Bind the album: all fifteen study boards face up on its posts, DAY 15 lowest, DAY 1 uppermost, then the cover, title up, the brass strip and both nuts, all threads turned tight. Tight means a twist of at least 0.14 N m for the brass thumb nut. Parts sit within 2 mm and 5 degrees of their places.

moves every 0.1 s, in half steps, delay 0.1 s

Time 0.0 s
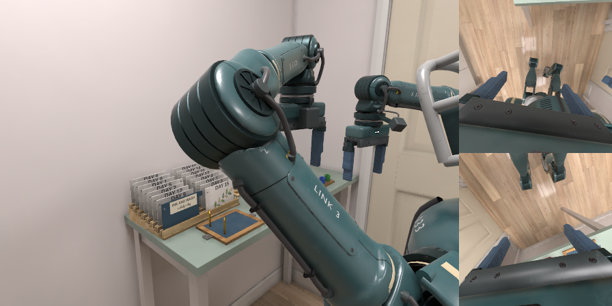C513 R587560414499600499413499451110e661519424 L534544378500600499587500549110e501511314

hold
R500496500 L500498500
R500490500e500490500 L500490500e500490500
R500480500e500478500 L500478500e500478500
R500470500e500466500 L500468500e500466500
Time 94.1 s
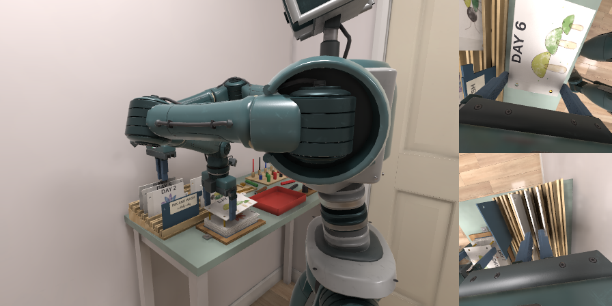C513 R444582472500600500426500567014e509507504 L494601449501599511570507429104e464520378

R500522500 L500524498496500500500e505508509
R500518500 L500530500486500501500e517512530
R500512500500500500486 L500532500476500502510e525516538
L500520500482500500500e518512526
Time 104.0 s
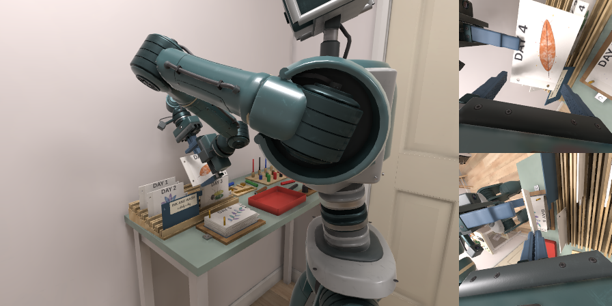C513 R476561477543582461439558554002e525506517 L474567460439559554543581461110e470492380

L500500500500500500500
hold
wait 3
L489510505
L481518512
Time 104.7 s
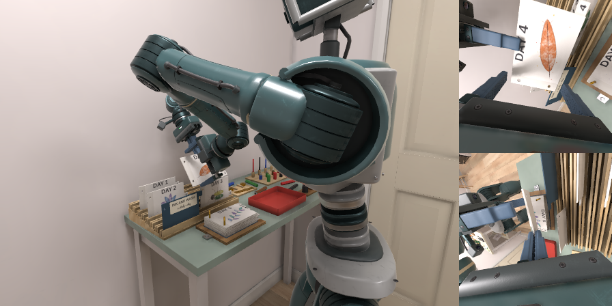C513 R476561477543582461439558554002e525506517 L474567460439558554543581461110e470493381

L483518514
L487512511500500500488
L493506505
hold
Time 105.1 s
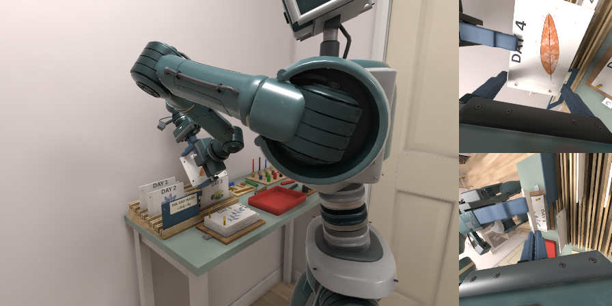C513 R476561477543582461439558554002e525506517 L470570463439558554543581461106e469496381

R500500500
hold
L500500500500500500491
R500500500500500500515
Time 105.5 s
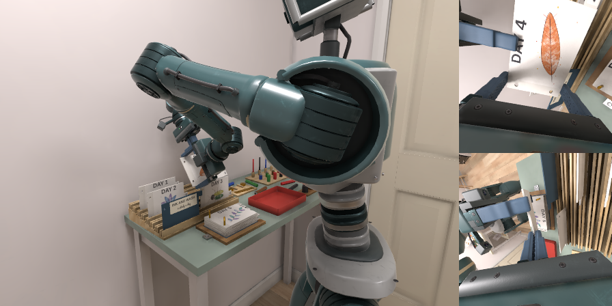C513 R476561477543582461439558554002e525506517 L470570463439558554543581461105e469496381

hold
hold
hold
L504504498
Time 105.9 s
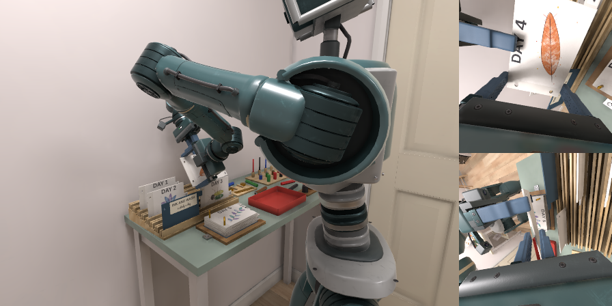C513 R476561477543582461439558554017e525506517 L470570463439558554543581461104e469496381

L515524487498500498500e490526497
L526544478496500496500e486542497
R500500500 L537552473488502483500e488534495
R502500502502500502500 L547552474475504466500e491512489
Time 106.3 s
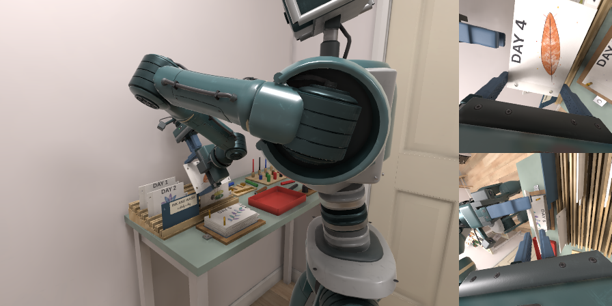C513 R476561477543582461439558554017e525506517 L476578459443564551547577457104e467502381

R511510511509500511500 L548544476468506457500e491500485
R522520524518500522500 L546536480466508457500e493504489
R532526539529502531500 L546532480466508455500
R540534548536502540500 L546532478468506455500
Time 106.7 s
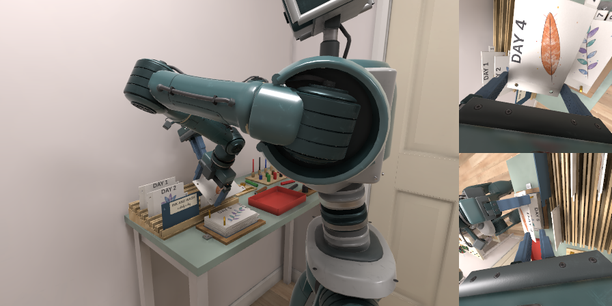C513 R479564480533589470433545559017e530505520 L485586454467587536563549440104e466503379

R540534548536502542500 L544528480470506459500
R536528544533502537500 L540524482471506463500
R525518530525500528500 L529516487479504472500
R514512517516500518500 L517510492488502483500
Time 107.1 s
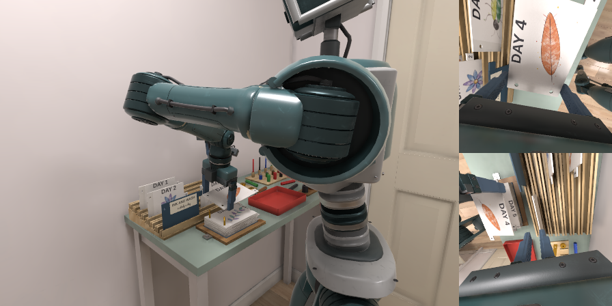C513 R488571491503600496426505567017e553506527 L494592450497599515570512430104e465510379

R507506509 L507506495
L502502498498500498500
R500500500500500500500
R500500500 L500500500
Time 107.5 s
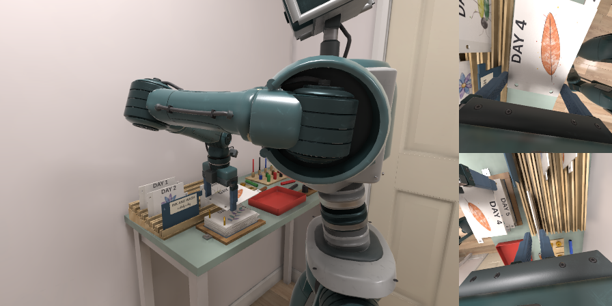C513 R489571492500600500426500568017e555507528 L495592449501599512570508429104e465511379

hold
hold
hold
R500512500 L496510498498500502500
R500524500 L494522495
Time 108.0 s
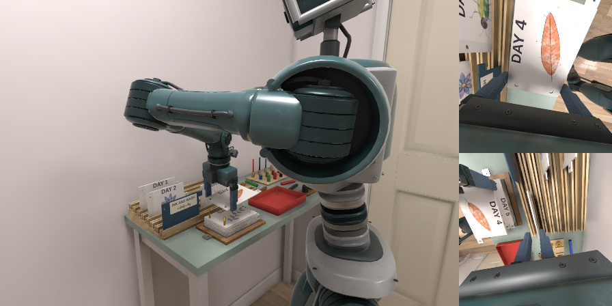C513 R489572492499600500426500568017e555507528 L495593449501599512570508429104e465511379

R500534500502500498500e492498499 L496526496
R500540500 L498524498
R500540500 L498522498
R500540500 L500520500
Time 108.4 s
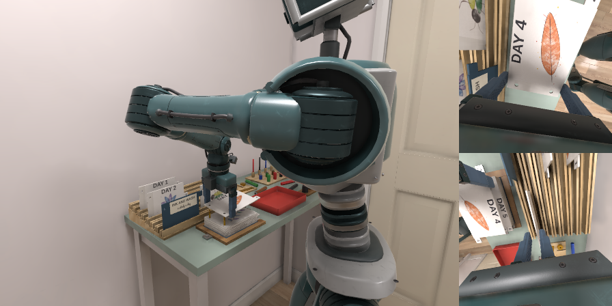C513 R489581492500600501426500568017e553508527 L494599448500599511570508429104e465515379

R500536500 L500518500
R500530500 L500518498
R500524500 L500520498e502508502
R500522500 L500522498496500500500e505506509
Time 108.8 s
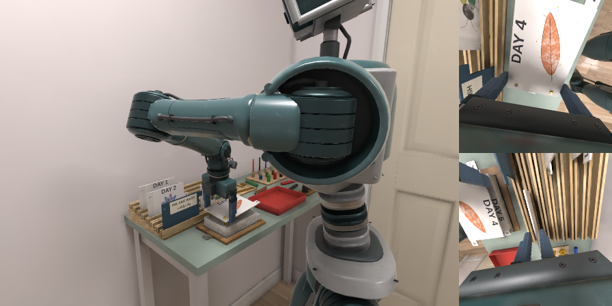C513 R489587492500600501426500568017e552510527 L494602449500599512570508429104e465517379

R500516500 L498522498486500499500
R500512500500498500483 L498520498476500500510
L500512498482500502500
R500502500500500500500
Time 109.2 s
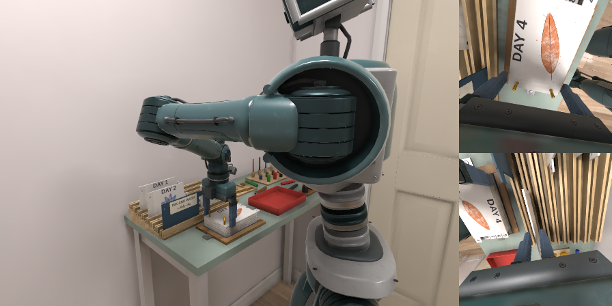C513 R489590492500600501426500567013e551511527 L494607448500600500570500429110e468519384

hold
hold
hold
R500496500 L498494502
R500474500 L496468502502500502500
